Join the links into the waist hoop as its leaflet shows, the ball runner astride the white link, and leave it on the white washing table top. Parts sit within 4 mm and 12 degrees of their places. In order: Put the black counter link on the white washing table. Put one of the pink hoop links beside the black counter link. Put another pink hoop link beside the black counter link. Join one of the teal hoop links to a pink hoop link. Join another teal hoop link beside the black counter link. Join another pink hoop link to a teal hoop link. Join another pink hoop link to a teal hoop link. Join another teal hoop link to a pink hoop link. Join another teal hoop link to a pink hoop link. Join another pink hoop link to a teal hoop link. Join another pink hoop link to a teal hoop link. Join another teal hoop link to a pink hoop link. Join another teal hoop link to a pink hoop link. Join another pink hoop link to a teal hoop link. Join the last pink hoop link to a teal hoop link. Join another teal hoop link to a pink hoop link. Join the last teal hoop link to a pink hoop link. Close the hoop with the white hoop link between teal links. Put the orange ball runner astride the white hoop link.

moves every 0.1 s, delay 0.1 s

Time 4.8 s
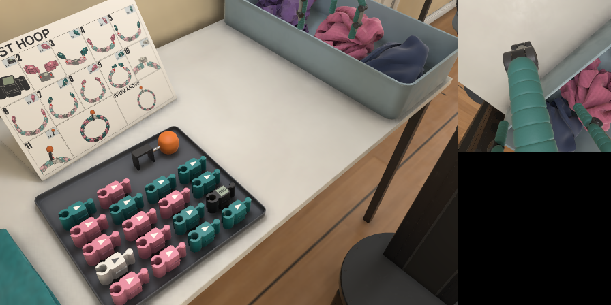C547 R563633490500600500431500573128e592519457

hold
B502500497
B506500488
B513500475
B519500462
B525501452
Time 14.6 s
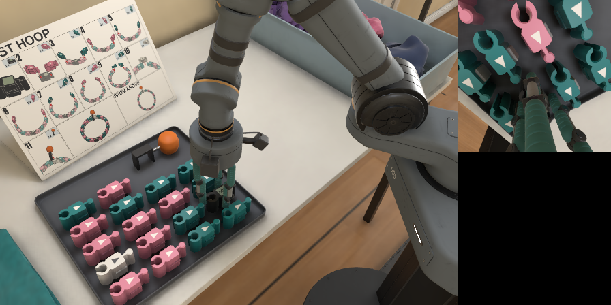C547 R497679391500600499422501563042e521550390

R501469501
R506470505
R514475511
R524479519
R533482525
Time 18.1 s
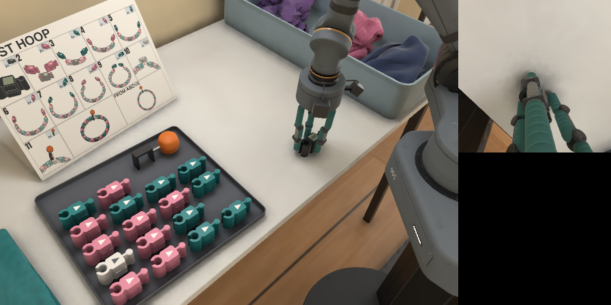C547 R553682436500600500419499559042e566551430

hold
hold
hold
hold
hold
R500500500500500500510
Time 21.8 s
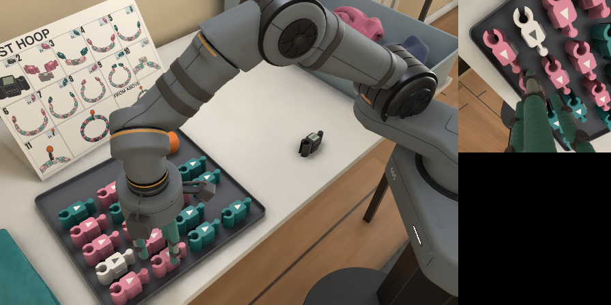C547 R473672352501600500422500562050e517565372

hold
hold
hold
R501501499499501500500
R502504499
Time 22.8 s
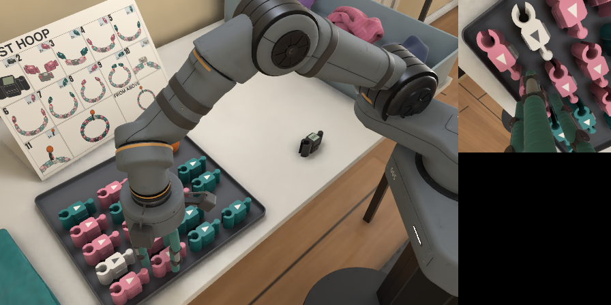C547 R474680352500600500422501563050e515569371

R500503500500500500480
hold
hold
hold
hold
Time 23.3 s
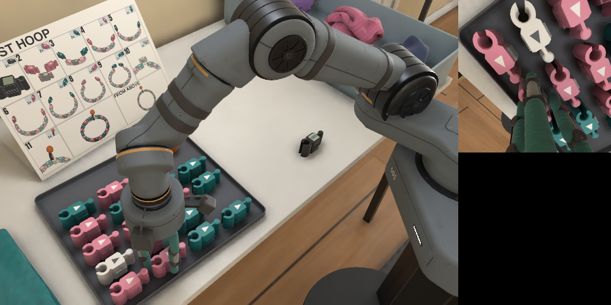C547 R474681352500600500422501563043e515570371

hold
R500498500
R500492500
R500484500
R501475500
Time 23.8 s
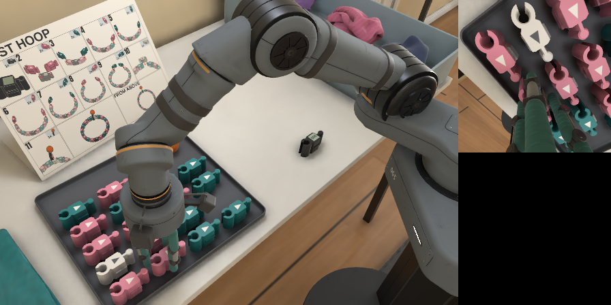C547 R474677352500600499422501563042e516567372

R501469501
R506470507500501500500
R512475514500502500500
R522480524500503499500
R530483533500504499500
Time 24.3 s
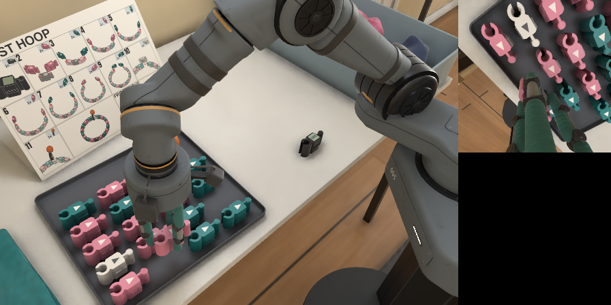C547 R480662360500600499424500565042e525557378

R537487539500505499500
R540491543500505499500
R541496544500505499500
R541499544500505499500e533488530
R540500544501505499500
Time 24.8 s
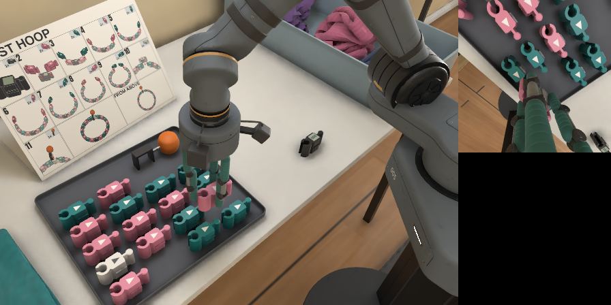C547 R499659381499600499430500572042e543546394

R541500545501505499500
R541501544500505499500
R541501544500505499500
R541501544500506499500
R541502544501506499500
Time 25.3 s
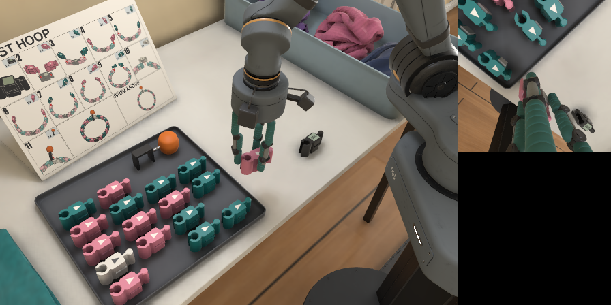C547 R520659406499600499437500578042e560541408

R541507544501505499500
R539513543501505499500
R534514537500505499500
R527513529
R518512520501502500500
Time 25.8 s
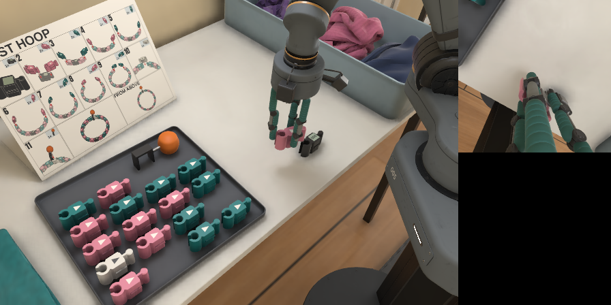C547 R539665427500600499444501583042e569541420

R510512511
R504510505
R501508501
R500504500
hold
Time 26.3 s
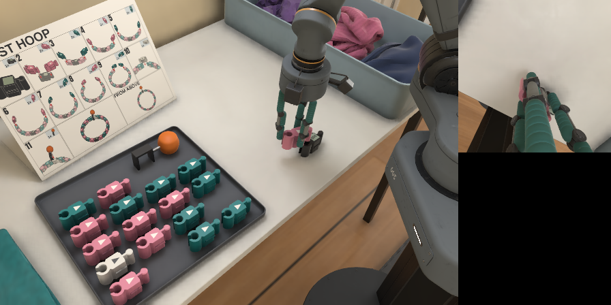C547 R542670430499600500445500584042e567543422

hold
hold
R500501500500500499500
R500503500
R499506500
R499508500
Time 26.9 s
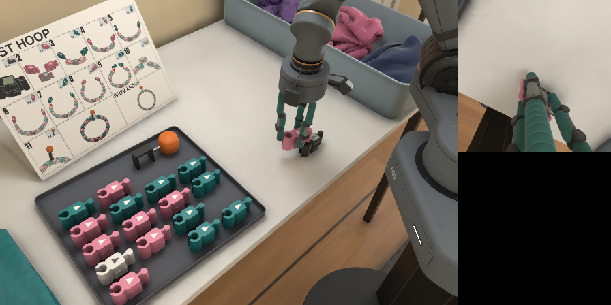C547 R542672430500600500445500584042e566544423

R500511499
R500513499
R500514500
R500513500
R500512500
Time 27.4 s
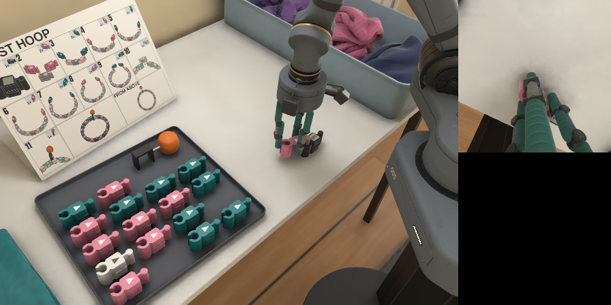C547 R541678430500600500445500584042e560549424

R500510500
R500507500
R501504500
hold
hold
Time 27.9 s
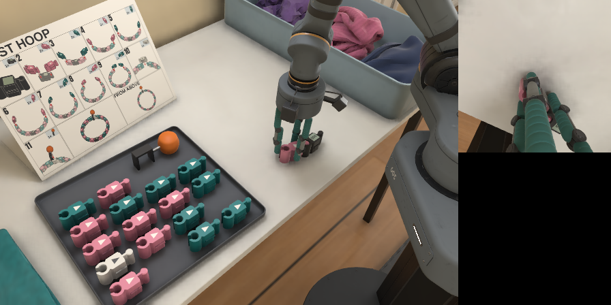C547 R542682430500600500445500584042e557551425

R500500500500500500510
R500500500500500500508
hold
hold
R500497500
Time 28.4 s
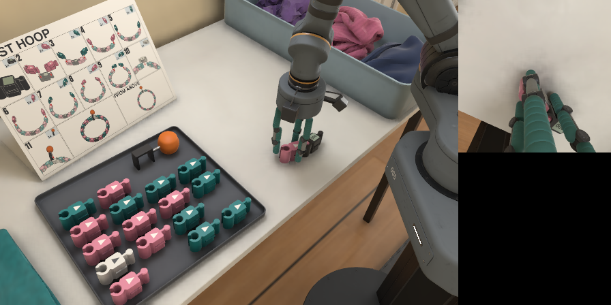C547 R542682430500600500445500584051e557551425

R500493500
R500488500500499500500
R500483500
R496479497500503500500
R489476491500509500500
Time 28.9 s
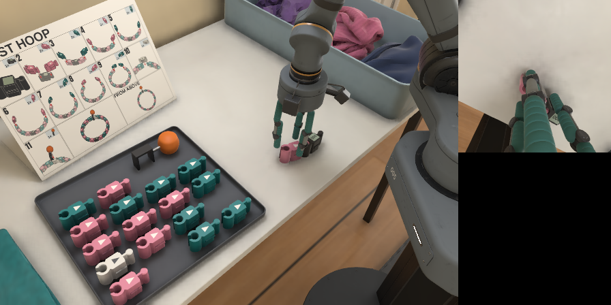C547 R541673429500600500448500585051e563546423

R478476482500517500497
R467478472500525500500
R459483465500532499500
R453489460500537499500
R450494457500539500500
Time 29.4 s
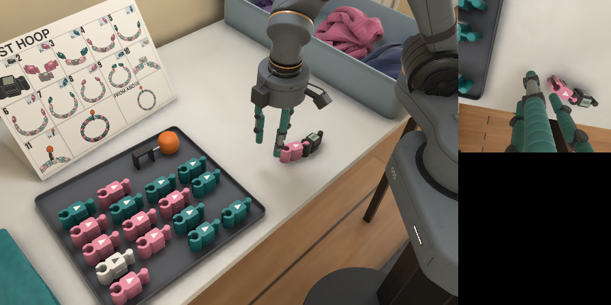C547 R524664414501600501492500600048e558542412

R450498457500539501500
R451500457500539501500
R451500457499540501500
R450500457499540501500
R450500458500539501500e467517474
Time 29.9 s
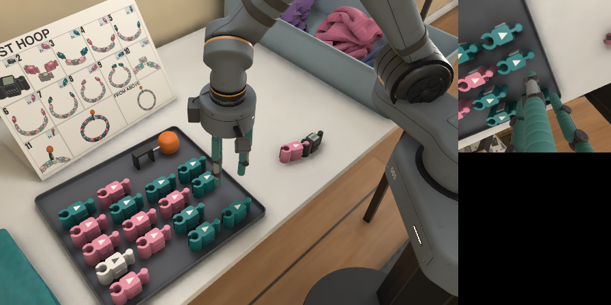C547 R495663388501600500567499574048e538548397

R450503458501539501500
R450509457500539502500
R454514461500536502500
R462514468500530502500
R472512477500522502500
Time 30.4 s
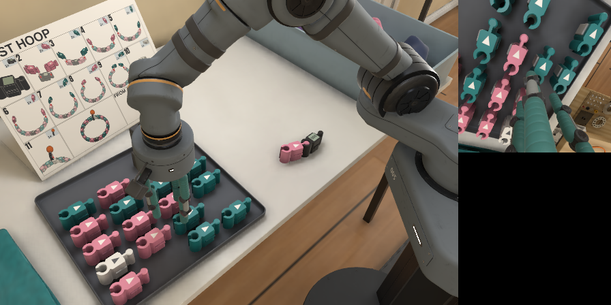C547 R472668367501600500598499520048e519560382

R483511486500514502500
R491510494500507501500
R496508499
R499505501
hold
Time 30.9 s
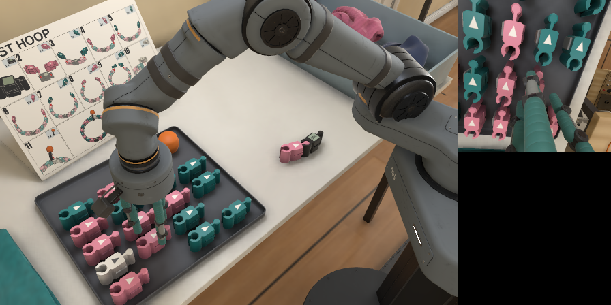C547 R469673364501600500599499510048e514565378

R501500500500500501500
hold
R500500500
R499505501
R499514501
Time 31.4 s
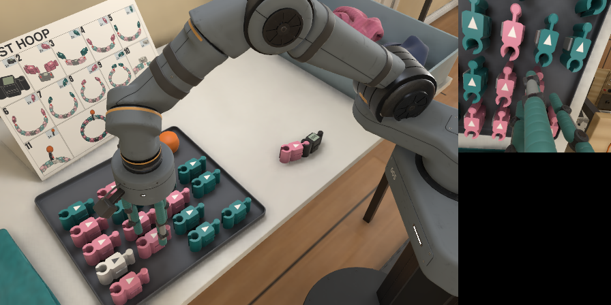C547 R469673364500600500600500510048e514565378

R500520500499500501500
R500520500
R500514500
R500507500
R500502500500500500478
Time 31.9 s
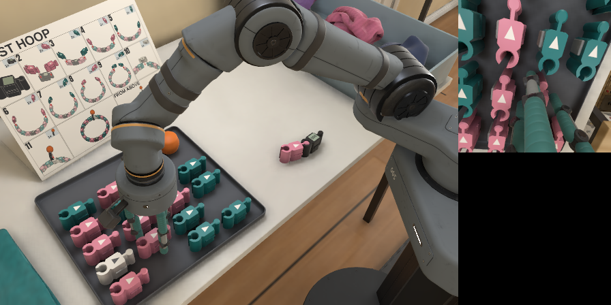C547 R469682364499600499600501510048e512569378

hold
hold
hold
hold
hold
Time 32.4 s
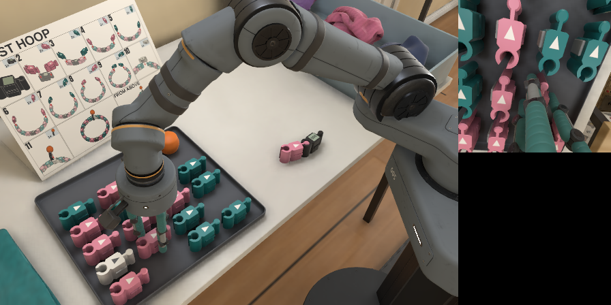C547 R469682364499600499600501510038e512569378

R500495500
R500488500
R500479500
R500471500
R504469503
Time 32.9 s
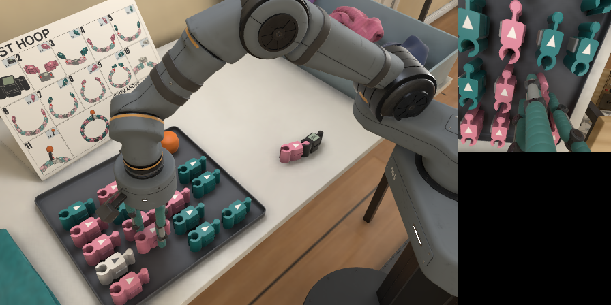C547 R469673364499600499600501510037e515564378

R511473509501498500500
R522479519500497500500
R533482528500496499500
R542485535500495499500
R548488540500495499500
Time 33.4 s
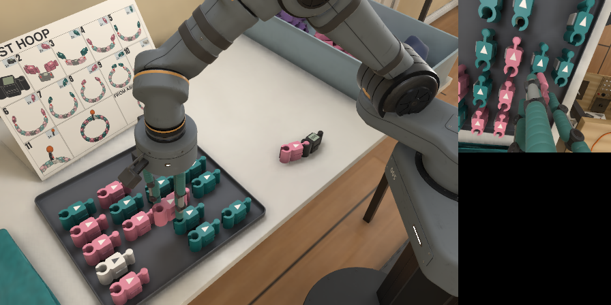C547 R482662376498600500599502516037e528552388

R551492542500495498500
R551497543500494498500e537486530
R551500543500494498500e538489530
R551501543500494499500
R551500543500494499500
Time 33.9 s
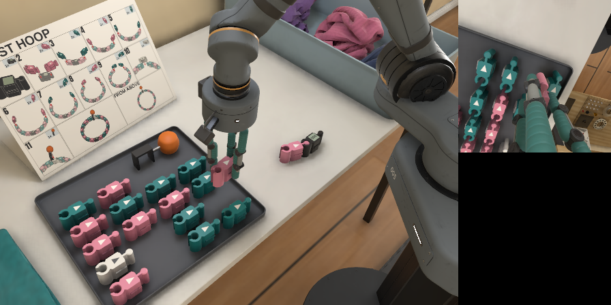C547 R508660400499600500596501526037e550543404

R551500543500494499500
R551501543500495499500
R551501543500495499500
R551501543501494499500
R551502543501494499500e538499520
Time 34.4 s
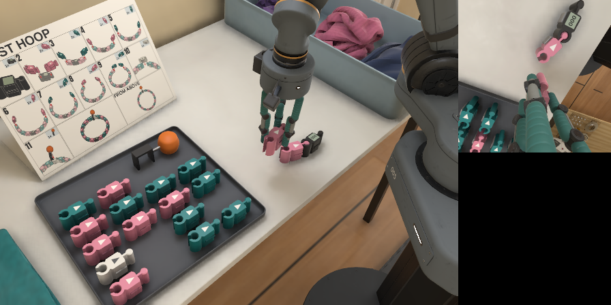C547 R535660423499600499593502537037e570539417

R550505543500494499500e535503522
R551510542500494499500
R546513539501495499500
R538513532501496499500
R528512523501497499500
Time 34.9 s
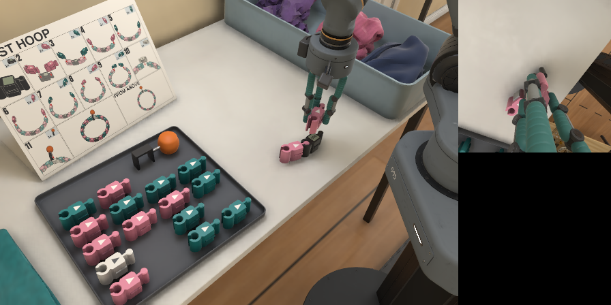C547 R560665445499600499589501546037e585541429

R518513515501498499500
R508512508
R502509503
R500505501
hold
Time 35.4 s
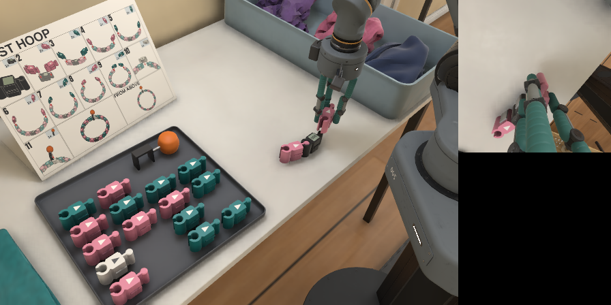C547 R565671449500600500588500547037e584543434

hold
hold
R499501500
R499502500500500501500
R499504501
R500507500
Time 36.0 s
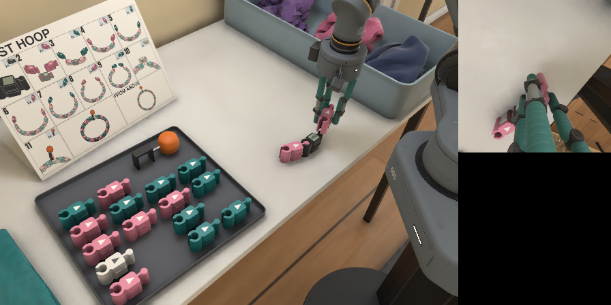C547 R564672449499600500588501547037e583544435

R500510500
R500512500
R500513500
R500514500
R500513500
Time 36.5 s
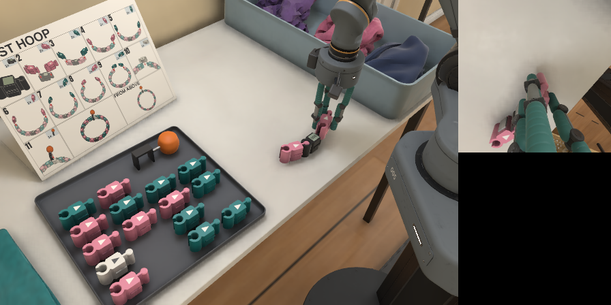C547 R564678449500600500588501547037e579548439

R500511500
R500508500
R500506500
hold
hold
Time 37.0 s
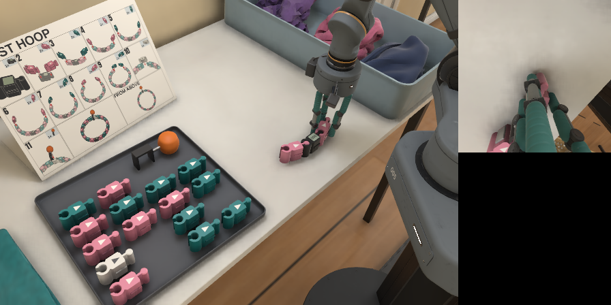C547 R564683450499600500588501547037e576552441

hold
hold
R500501500
R500503500
R500500500
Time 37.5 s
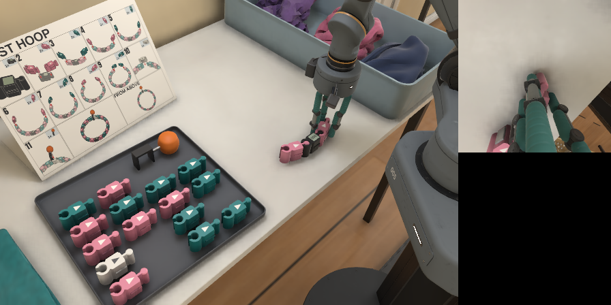C547 R564683449499600500588501547037e576552441

hold
hold
hold
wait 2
R500500500500500500510
R500500500499500500508
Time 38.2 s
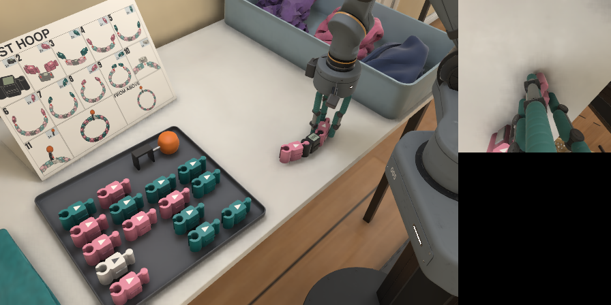C547 R564683449499600500588501547037e576552441

hold
hold
hold
R500497500
R500492500
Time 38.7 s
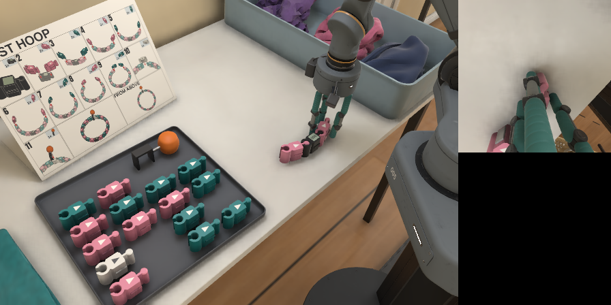C547 R564682450499600499588501547045e577551441

R500486500
R500480500
R496476496
R490475489500501500503
R481477479500503500500
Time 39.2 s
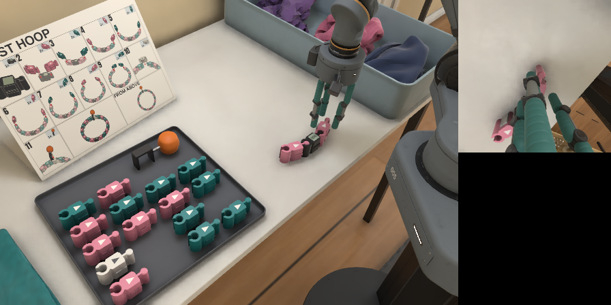C547 R562670446499600499589501546047e582543434

R471479469500505499500
R464484461500506499500
R459489456500506500500e483496473
R458493454499506500500e479502477
R458497454499507500500
